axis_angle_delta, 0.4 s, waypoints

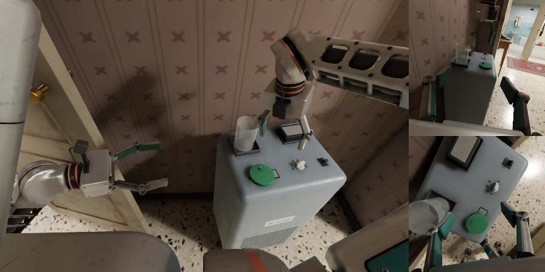R 603 -465 846, 4 -19 -98, -61 -79 12, 104. L 522 -112 839, 28 -95 -14, -96 -28 -7, 109. Camera 192 -226 1280, 70 -2 -72, -2 -100 0

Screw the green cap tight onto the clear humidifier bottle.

right position: -5.4 4.6 -3.0; rotation: 0.38 0.18 0.91 26.0; gripper: 10.4
left position: 4.7 -7.6 -1.5; rotation: 0.16 0.52 0.84 3.7; gripper: 10.9
